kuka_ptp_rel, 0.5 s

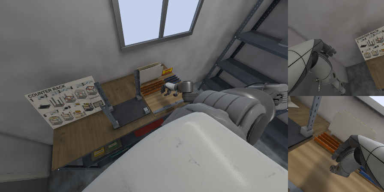R joints -35 69 -13 111 3 -15 69, 381 -533 925, 16 10 -98, 98 -9 15, 18, tips 16 33 134, 24 67 136, 7 68 135, -11 68 132. L joints 44 95 -8 120 90 -87 42, 536 441 1434, 0 0 -100, -100 0 0, 104, tips 9 10 133, 25 -112 135, 7 -113 135, -11 -113 131. Torso joints 901. Base. Head -42 53. Camera 108 -50 1591, 45 -40 -80, -67 -74 0

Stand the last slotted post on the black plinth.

R: PTP_REL {A1 0.60, A2 4.96, A3 -3.70, A4 -3.76, A5 11.17, A6 3.77, A7 5.16}
L: PTP_REL {A1 -0.09, A2 0.05, A3 0.06, A4 0.00, A5 0.03, A6 0.05, A7 -0.02}
